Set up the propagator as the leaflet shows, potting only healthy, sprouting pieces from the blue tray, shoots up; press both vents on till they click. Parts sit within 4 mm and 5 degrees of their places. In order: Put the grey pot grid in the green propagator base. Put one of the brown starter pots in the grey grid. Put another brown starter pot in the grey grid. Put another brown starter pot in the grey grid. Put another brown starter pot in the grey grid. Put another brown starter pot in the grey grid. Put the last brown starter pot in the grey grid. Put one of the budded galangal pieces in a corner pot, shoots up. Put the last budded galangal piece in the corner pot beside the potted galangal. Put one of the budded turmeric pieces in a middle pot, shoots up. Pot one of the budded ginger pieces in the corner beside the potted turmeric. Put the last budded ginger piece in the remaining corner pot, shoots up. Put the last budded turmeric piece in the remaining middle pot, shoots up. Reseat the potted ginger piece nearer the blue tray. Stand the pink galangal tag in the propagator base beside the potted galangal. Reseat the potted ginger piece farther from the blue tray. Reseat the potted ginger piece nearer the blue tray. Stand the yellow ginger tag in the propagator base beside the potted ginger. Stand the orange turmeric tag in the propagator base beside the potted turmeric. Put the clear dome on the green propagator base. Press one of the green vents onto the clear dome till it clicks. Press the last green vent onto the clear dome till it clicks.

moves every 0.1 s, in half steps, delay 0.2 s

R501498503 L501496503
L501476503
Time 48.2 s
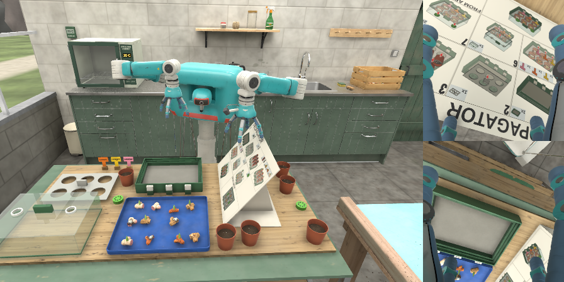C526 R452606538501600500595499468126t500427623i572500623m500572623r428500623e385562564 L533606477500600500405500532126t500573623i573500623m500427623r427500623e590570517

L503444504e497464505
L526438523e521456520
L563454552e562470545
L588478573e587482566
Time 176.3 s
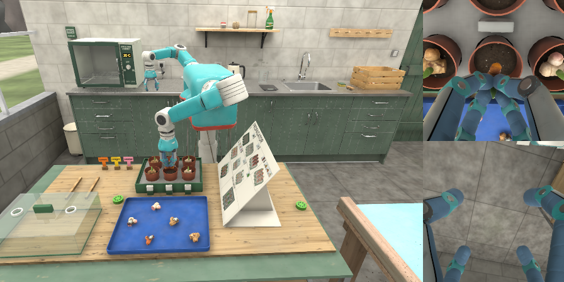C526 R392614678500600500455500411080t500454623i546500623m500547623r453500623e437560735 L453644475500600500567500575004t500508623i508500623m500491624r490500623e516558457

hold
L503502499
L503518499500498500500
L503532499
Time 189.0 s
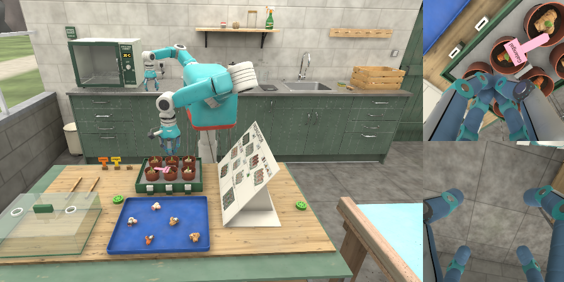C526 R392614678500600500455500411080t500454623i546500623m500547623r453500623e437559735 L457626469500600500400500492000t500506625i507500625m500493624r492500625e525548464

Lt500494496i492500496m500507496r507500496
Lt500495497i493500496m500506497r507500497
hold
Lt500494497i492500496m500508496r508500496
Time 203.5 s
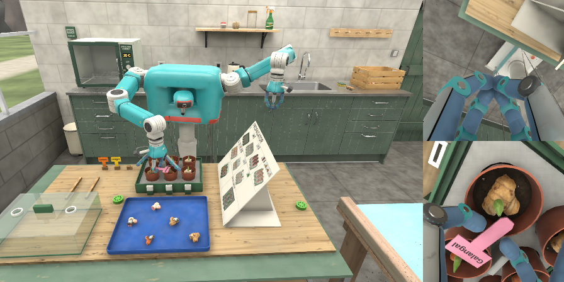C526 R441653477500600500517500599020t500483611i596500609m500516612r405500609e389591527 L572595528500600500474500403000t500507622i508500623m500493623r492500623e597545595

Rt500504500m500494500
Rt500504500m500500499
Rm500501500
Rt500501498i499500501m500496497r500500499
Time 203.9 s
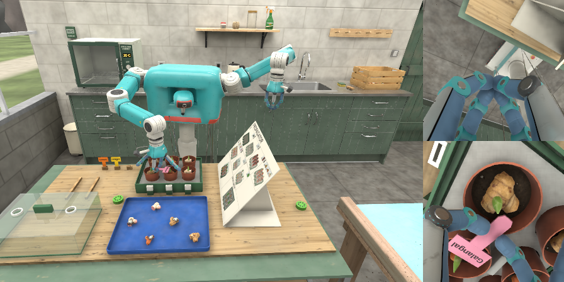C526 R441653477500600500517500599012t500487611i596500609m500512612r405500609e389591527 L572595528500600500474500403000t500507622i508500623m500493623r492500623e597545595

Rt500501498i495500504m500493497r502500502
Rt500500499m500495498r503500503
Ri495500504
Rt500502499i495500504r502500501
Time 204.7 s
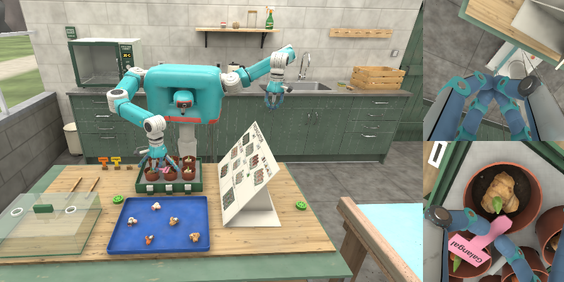C526 R441653477500600500517500599011t500486611i587500615m500511611r410500613e389591527 L572595528500600500474500403000t500507622i508500623m500493623r492500623e597545595

R502486501
R499482502
R499478502 Li495500498
R499474502
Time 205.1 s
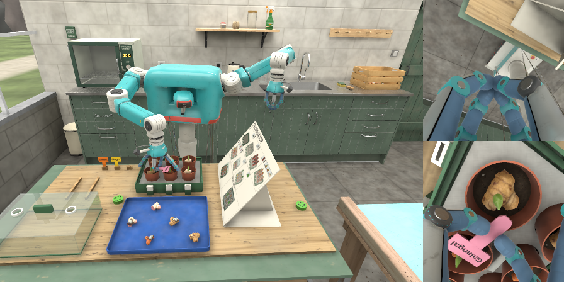C526 R441651477500600500517500599011t500486611i587500616m500511611r413500616e388590527 L572595528500600500474500403000t500507622i508500623m500493623r492500623e597545595

R500470500
R500466500
R501466503
R501478503
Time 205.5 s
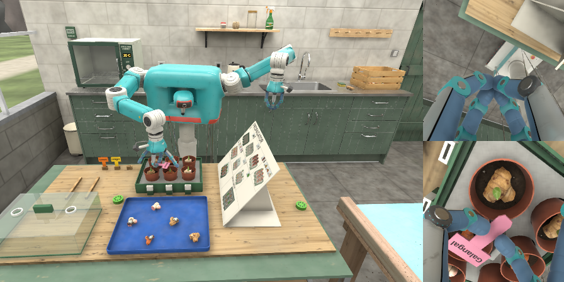C526 R441645477500600500517500599011t500486611i586500616m500511611r413500616e388587527 L572595528500600500474500403000t500507622i508500623m500493623r492500623e597545595

hold
R500496500
hold
R503494504 L496498500
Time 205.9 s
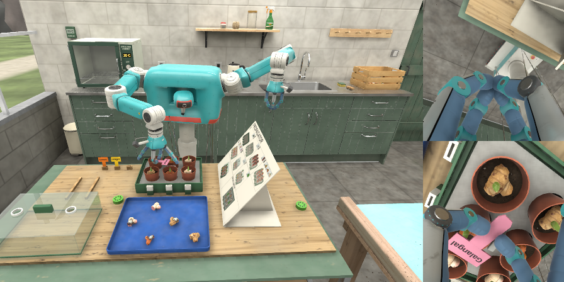C526 R441643477500600500517500599011t500486611i586500616m500511611r413500616e388586527 L572595528500600500474500403000t500507622i508500623m500493623r492500623e597545595

R508476514497500489500 L471498491501492507500t500502500i501500499m500500499r499500499
R517456523496498475500 L442500482503482515500t500511500i511500500m500490500r489500500
R527448533497498460500 L415502472505474521500t500517500i518500500m500483500r483500500
R536442542495498450500 L397504464505470523500i516500501
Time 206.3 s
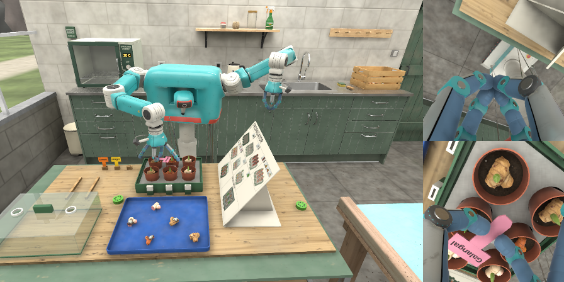C526 R443638480509600498516500599011t500486611i586500616m500511611r414500616e382585527 L565595526494600501480500402005t500510622i510500623m500491623r490500623e599547590

R539442549494498444500e424520518 L391504461507468524500i510500501m500490501r491500501
R541442550494498444500t500503498i499500500 L390502463509468525500t500502500i503500500
R539444549495498447500i499500501m500496498r501500500 L390502463511468526500m500499500
R534450541495498451500t500504498i497500501r502500501 L390504463513470526500i499500500r501500500
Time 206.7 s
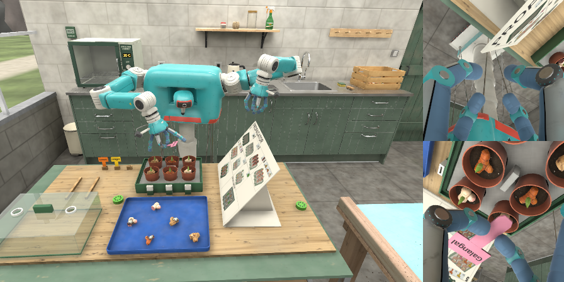C526 R452625489548588494515499599011t500486611i586500616m500511611r414500616e367589531 L541596517476597503503504400033t500524622i525500624m500477623r476500624e601560569

R526460532495498463500t500504497i496500502m500495497r503500502 L390504463516470525500i499500500
R518474521497498476500t500503498i497500502m500495497r504500502 L389504462516468525500t500499500m500501500
R509486512498498487500i498500501 L390504463516470525500t500499501i499500500e460528428
R503494506500500496500t500502499i501500500m500496498r501500500 L392506464518472526500i499500500e455530432
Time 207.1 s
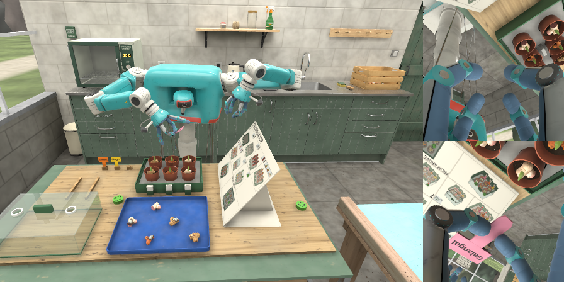C526 R459616496570571491513499599011t500487611i583500618m500511612r416500618e360596534 L516598508457590506524518405032t500523622i524500623m500477623r477500624e594571548

Ri502500499r497500499 L392504464519472524500i499500500
R500498500i503500498r496500498 L390504463521472525500t500499500i499500500r501500500
L396504466522474523500i499500500
L407504470519478519500
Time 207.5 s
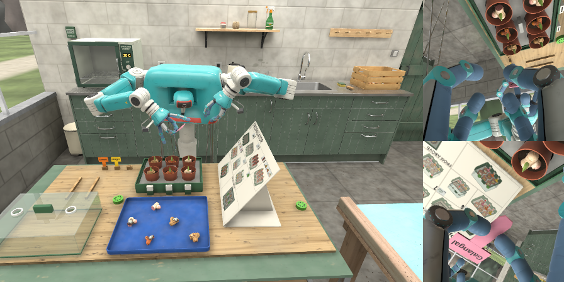C526 R459616496571569491513499599011t500487611i584500618m500511612r415500617e360597534 L492599500439579508538537416031t500522623i523500623m500478623r477500624e582577533

L430502478514484517500
L453500486509490512500
L478500495506494506500
L494498499
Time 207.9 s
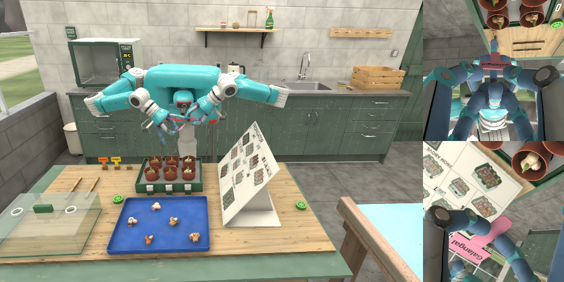C526 R459616496571570491513499599011t500487611i585500617m500511612r415500617e360597534 L475600494429570509543552426030t500522623i522500623m500478623r478500624e573582525

hold
hold
hold
Rt500503498m500495497 Lm500501500
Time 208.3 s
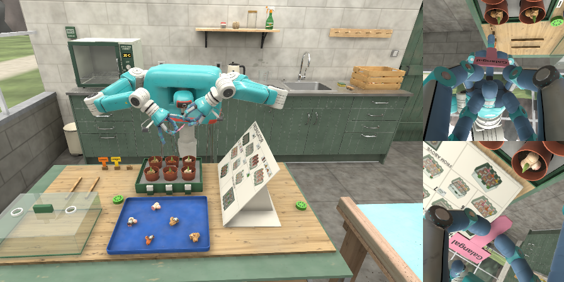C526 R459616496571569491513498599011t500487611i585500617m500511612r415500617e360597534 L474600494429570509543553427030t500522623i522500623m500478623r478500624e572582524

Ri499500501r501500501
R503498504t500504497i498500502m500494496r503500501
Ri496500502r503500502
Rr503500502
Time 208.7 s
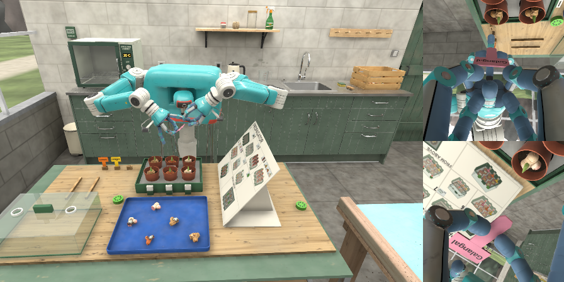C526 R459616496571569491513498599011t500487611i585500617m500511612r416500617e360597534 L474600494429570509543553427030t500522623i522500623m500478623r478500624e572582524

R501496503t500504498i498500501r503500502
Ri498500501 Lm500501500
L497502505497502501500t500504500i504500500m500496500r496500500
L493514508495506502500
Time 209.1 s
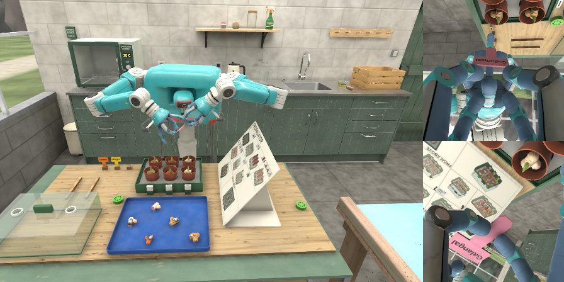C526 R459616496571569492513498599010t500487611i581500619m500511612r419500620e360597534 L474600494429570509543553427030t500522623i522500623m500478623r478500624e572582524

Rt500503498 L489520508494510503500m500496500
Rt500502498i502500499m500496497r498500499 L483520507494510503500
Ri504500498r496500498 L481518506494508503500
Ri505500497m500496498r496500497 L478518506
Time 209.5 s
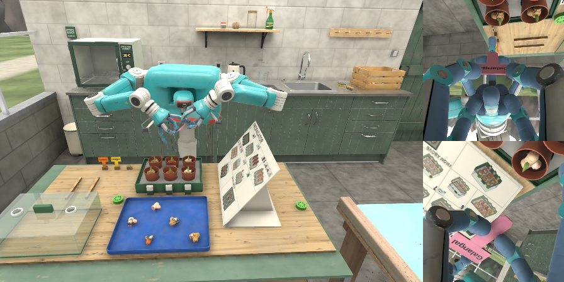C526 R459616496571570491513499599010t500487611i580500620m500511612r420500620e360597534 L472604495428569510537551422038t500526623i526500623m500474623r474500624e571585524

Rr496500497 L478516506
L481514506
L486510504
L494504503
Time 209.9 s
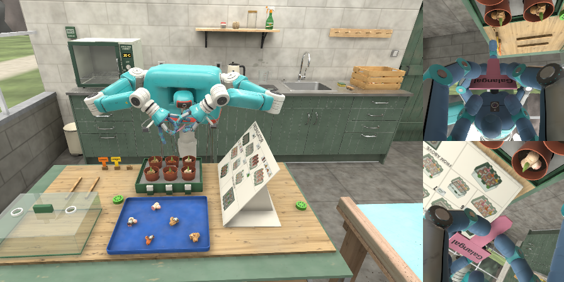C526 R459616496571570491513499599010t500487611i585500617m500511612r415500617e360597534 L467608495428568510536550421038t500526623i526500623m500474623r474500624e568588522

hold
hold
hold
Rt500502499i501500499m500496497r499500500
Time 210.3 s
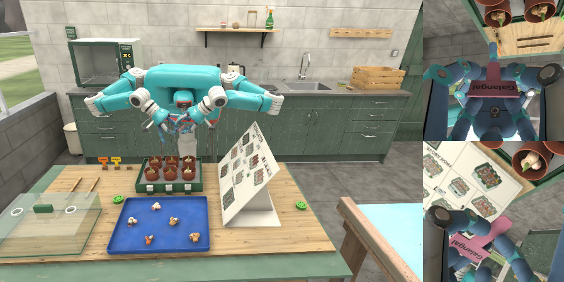C526 R459616496571570491513499599010t500487611i585500617m500511612r415500616e360597534 L467609495428568510536550421038t500526623i526500623m500474623r474500624e568588522

Lt500495500i495500500m500505500r506500500
hold
Lt500495500i494500500m500505500r506500500
Lt500495500i494500500m500506500r507500500
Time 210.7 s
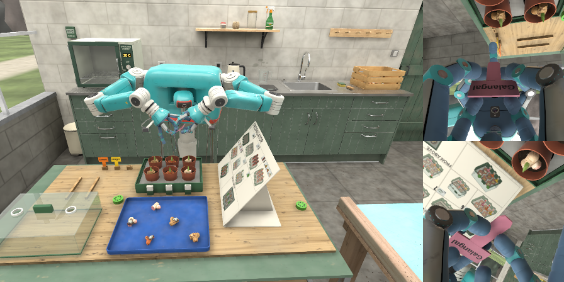C526 R459616496571570491513499599010t500487611i586500616m500510611r413500616e360597534 L467609495428568510536550421032t500522623i523500623m500477623r477500624e568588522

Lt500495500i494500500m500505500r506500500
Rr499500499 Lt500495500i494500500m500506500r507500500
Lt500495500i494500500m500506500r507500499
Lt500495500i494500500m500506500r507500499
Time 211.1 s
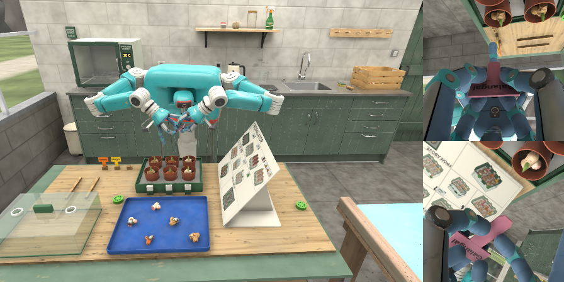C526 R459616496571570491513499599010t500487611i586500616m500510611r413500616e360597534 L467609495428568510536550421021t500517623i517500624m500482623r484500624e568588522

Rr501500500 Lt500495500i494500500m500506500r507500500
Lt500494500i494500500m500506500r506500500
Lt500494500i493500500m500506500r506500500
Lt500498499i493500499m500506499r503500499
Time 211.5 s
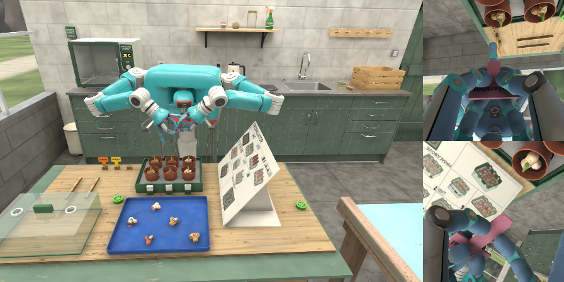C526 R459616496571570491513499599010t500487611i586500616m500510611r414500616e360597534 L467609495428568510536550421009t500511624i511500624m500489624r491500624e568588522

Lt500498499i497500499m500504499r503500499
Lt500495497i493500495m500507496r509500495
Lt500491495i488500492m500512493r514500492
Lt500489494i485500491m500515491r517500490
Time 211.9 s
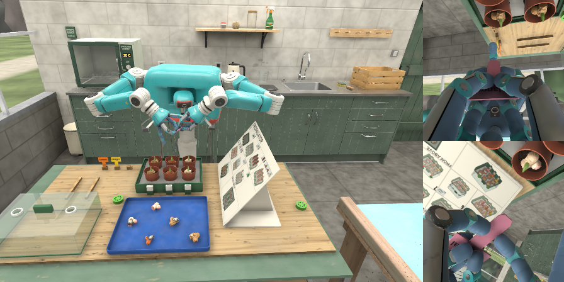C526 R459616496571570491513499599011t500487611i586500616m500511611r414500616e360597534 L467609495428568510536550421005t500510624i509500624m500491624r492500624e568588522

hold
Lm500513492r515500491
hold
Lt500491495
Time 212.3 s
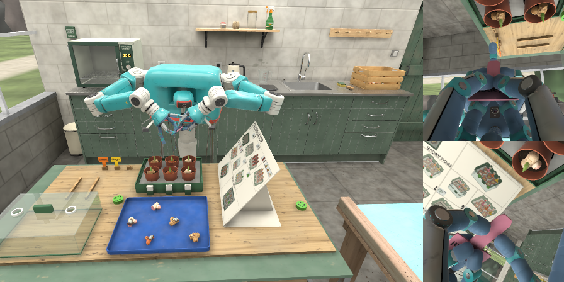C526 R459616496571570491513499599011t500487611i586500616m500511611r414500616e360597534 L467609495428568510536550421002t500508623i507500623m500492623r493500624e568588522

hold
Rt500501499m500498499
Rt500501500m500499500
Rt500498500m500502500
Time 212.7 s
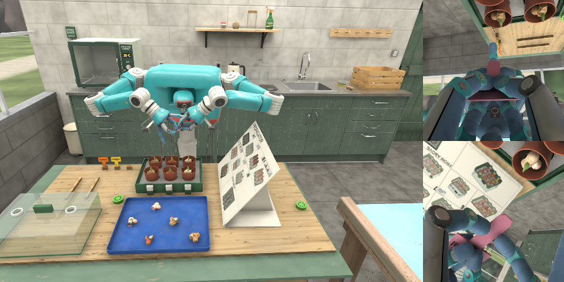C526 R459616496571570491513499599011t500487611i586500616m500511611r414500616e360597534 L467609495428568510536550421002t500508623i507500623m500492623r493500624e568588522

Rt500497500m500503500
Rt500495500m500505500
Rt500491500i503500498m500510500r497500498
Ri506500496m500511500r494500496
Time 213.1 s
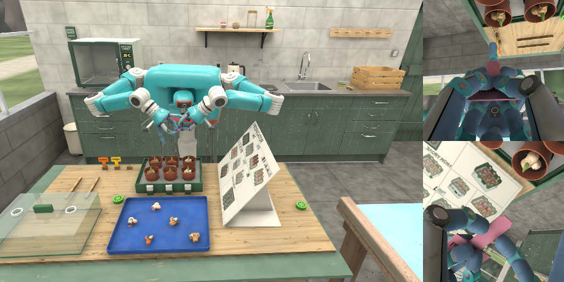C526 R459616496571570491513499599016t500484611i586500616m500513612r414500616e360597534 L467609495428568510536550421002t500508623i507500623m500492623r493500624e568588522

Ri506500496r493500496
Ri505500496r494500496
Ri505500497m500502500r495500496
Ri504500497
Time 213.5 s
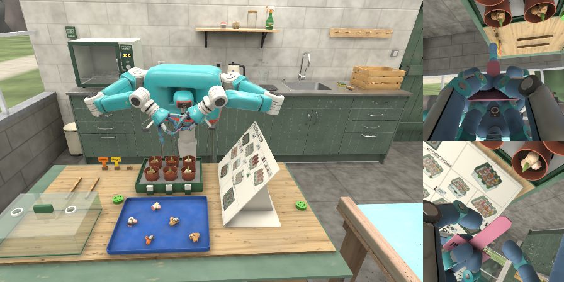C526 R459616496571570491513499599034t500476611i592500612m500523611r407500611e360597534 L467609495428568510536550421002t500508623i507500623m500492623r493500624e568588522

hold
Ri501500499
Ri501500499r499500499
R491488504
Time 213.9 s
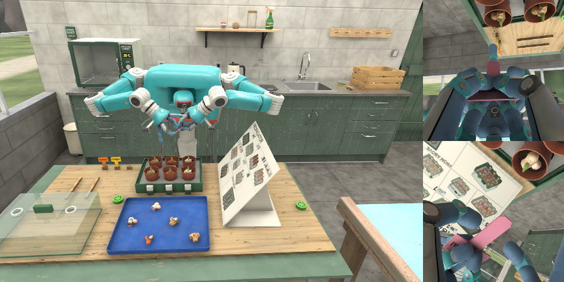C526 R459616496571570491513499599034t500476611i595500609m500524612r404500609e360597534 L467609495428568510536550421002t500508623i507500623m500492623r493500624e568588522

R472470505
R455454507
R448448508
R448446508
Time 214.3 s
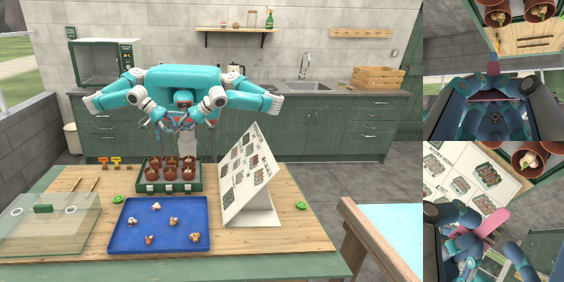C526 R454611497571569491513499599034t500476611i596500609m500524612r404500608e356595536 L467609495428568510536550421002t500508623i507500623m500492623r493500624e568588522

R448444508 Li486501492m499513492r516501490
R459456508
R481480506
R496494503
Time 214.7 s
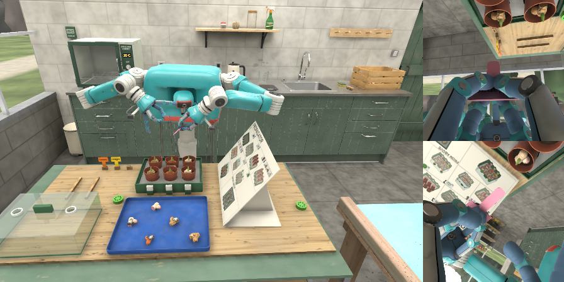C526 R443600498571569491513499599034t500476611i596500609m500524612r404500608e348590539 L467609495428568510536550421002t500508623i507500623m500492623r493500624e568588522

hold
hold
Rt500498502i499500501m500502502r501500501
Rt500488508i494500505m500512508r506500505
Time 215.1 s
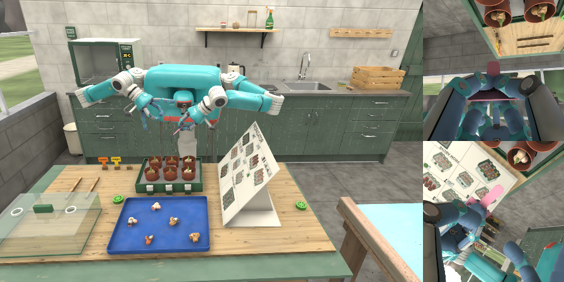C526 R442600498571569491513499599034t500476611i596500609m500524612r404500608e348590539 L467609495428568510536550421002t500508623i507500623m500492623r493500624e568588522

Rt500471513i485500510m500530513r515500510
Rt500460511i480500513m500540511r520500513 Li486501492m499513492r516501490
Rt500463504i482500511m500537504r518500511 Li486501492m499513492r516501490
Rt500477498i488500506m500524498r512500506 Li486501492m499513492r516501490
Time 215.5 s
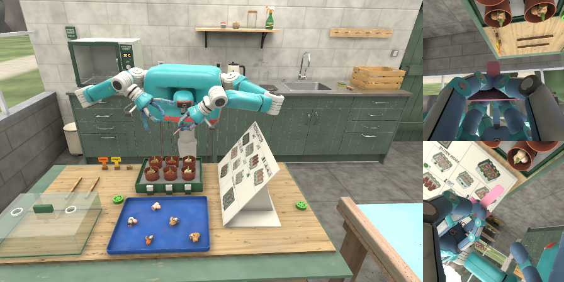C526 R442600498571569491513499599086t500450625i584500617m500549625r416500617e348590539 L467609495428568510536550421002t500508623i507500623m500492623r493500624e568588522

Ri494500503 Li486501492m499513492r516501490
Li486501492m499513492r516501490
Li486501492m499513492r516501490
R484496509504504505500 L501504494493506496500i486501492m499513492r516501490
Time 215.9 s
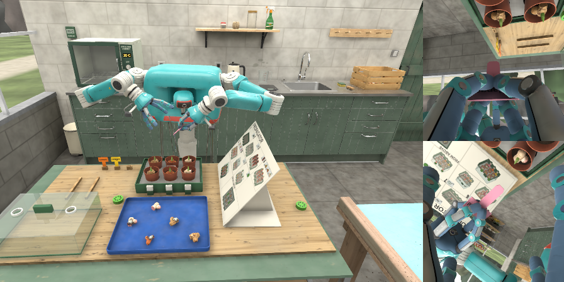C526 R442600498571569491513499599126t500428623i573500623m500572623r428500623e348590539 L467609495428568510536550421002t500508623i507500623m500492623r493500624e568588522

R454496523509510512500 L505514478482516488500i486501492m499513492r516501490
R422496535517518519500e447464535 L507526463470528479500i486501492m499513492r516501490
R398496545523524524500 L506536451462540473500i486501492m499513492r516501490
R388496551524526527500 L508540443460548469500t500492496i486501492m498513493r516501490
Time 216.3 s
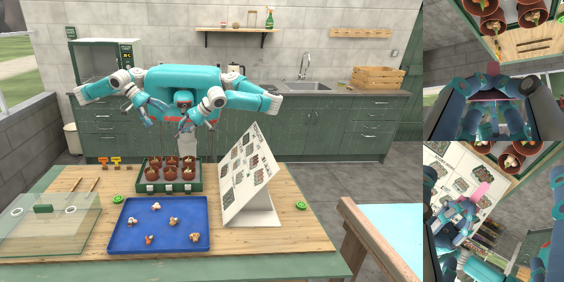C526 R433600502565576492521493597126t500427623i573500623m500573623r428500623e342586543 L468613490435575509529536412002t500508623i507500623m500492623r493500624e564587520

R385496551524528527500 L510542439461552467500i486501492m498513493r516501490
R385496551521530528500 L512542440464554467500i486501492m498513492r516501490
R384496553520530529500 L512542440468558467500i487501492m498513492r516501490
R385498551519530528500e454456575 L510542439473558467500i487501492m498513492r516501490
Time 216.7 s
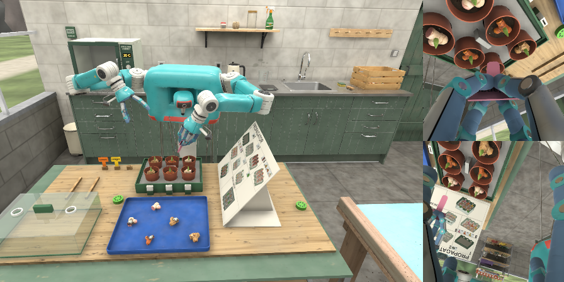C526 R407600513547588494544483588126t500427623i573500623m500573623r428500623e328577557 L471623477459591506497506400002t500508623i507500623m500492623r493500624e551585514

R385496551516532529500e459458580 L510546439475560466500i487502492m498513492r516501490
R385496551515534531500e465464581 L508546447480558466500t500491495i487502492m498513492r516501490
R385498551513534530500e474464581 L508548456486556467500i487502492m498513492r516502490
R391496550510532528500 L507544467489546474500i487502492m498513493r516502490
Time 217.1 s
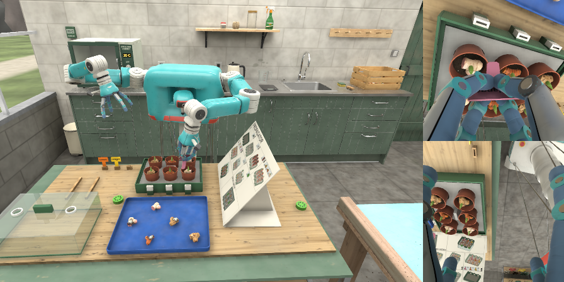C526 R381600525525597496568485572126t500427623i573500623m500573623r428500623e318569575 L473634464485599503453495412002t500508623i508500623m500492623r493500624e535583511

R396496548508532527500 L502538483493528483500i487502493m498513493r516502490
R411496543507528524500 L501526494498514492500i487502493m498513493r516502490
R435498531504518518500 Li487502493m498513493r516502490
R461498517502510513500 Li487502492m498513492r516502490
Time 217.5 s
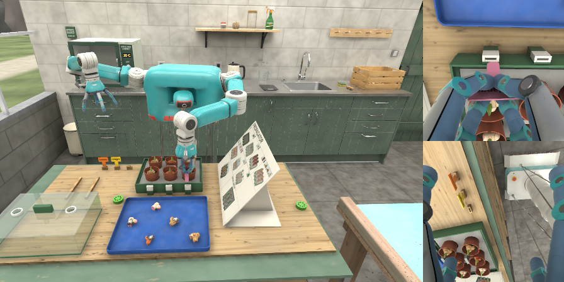C526 R358600535505600499585496553126t500427623i573500623m500573623r428500623e315562593 L475643459500600500433500426002t500508623i508500623m500492623r493500624e524585511

R485498508502504505500 L499498502i487502492m498513492r516502490
Li487502492m498513492r516502490
Li487502493m498513493r516502490
Li487502493m498512493r516502490
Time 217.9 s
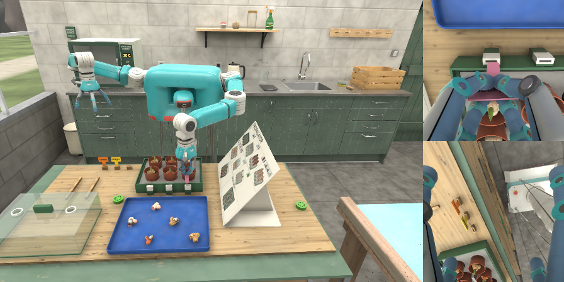C526 R353600537500600500587500549126t500427623i573500623m500573623r428500623e315561596 L475643458500600500433500426002t500508623i508500623m500492623r493500624e524585511

R501496503 Li487502493m498512493r516502490
Li487502492m498513492r516502489
L503498506500502500500i487502492m498513492r516502489
L506500510500504500500i487502493m498513493r516502490
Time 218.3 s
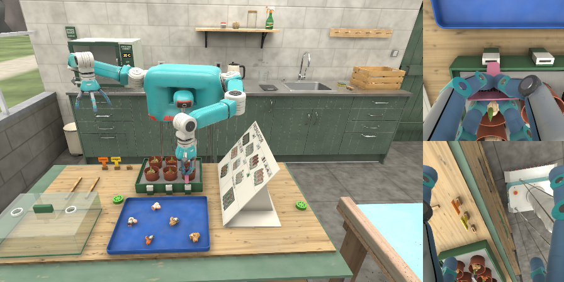C526 R353600537500600500587500549126t500427623i573500623m500573623r428500623e315561596 L474643458500600500433500426002t500508623i508500623m500492623r493500623e524585511

L507504508i487502492m498512492r516502490
L503506504i487502493m498512493r516502491
L501508503i487502492m498512492r516502490
L499508502i487502492m498512493r516502490
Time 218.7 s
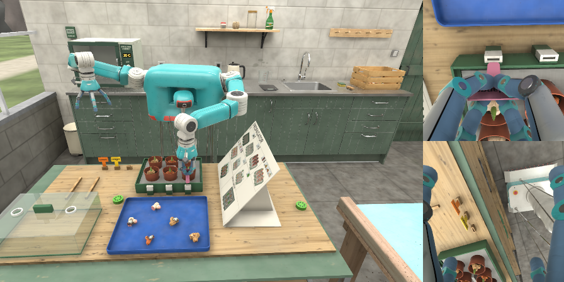C526 R353600537500600500587500549126t500427623i573500623m500573623r428500623e315561596 L475644460500600500432500427002t500508623i508500623m500492623r493500623e526586511

L502508501i487502493m498512493r516502490
L502508501i487502493m498512493r516502490
L499508502i487502493m498512493r516502490
L499496502i487502492m498512493r516502490
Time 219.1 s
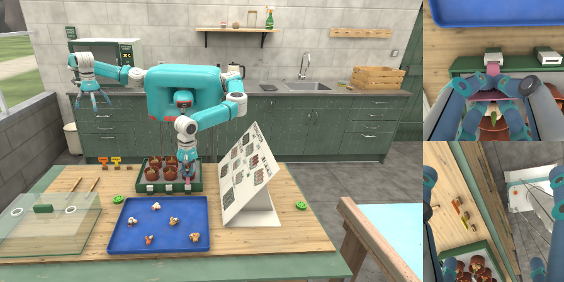C526 R353600537500600500587500549126t500427623i573500623m500573623r428500623e315561596 L475646460500600500432500427002t500508623i507500623m500492623r493500623e526587511

Li487502492m498512493r516502490
Li487502492m498512493r516502490
L501498503i487502493m498512493r516502490
Li487502493m498512493r516502490
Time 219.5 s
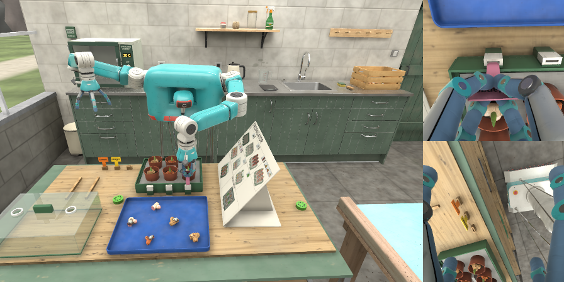C526 R353600537500600500587500549126t500427623i573500623m500573623r428500623e315561596 L475646460500600500432500427002t500508623i507500623m500492623r493500623e526587511

Li487502493m498512493r516502490
L500496500i487502492m498512493r516502490
L500494500499502502500i487502492m498512493r516502490
L500492500i487502492m498512493r516502490
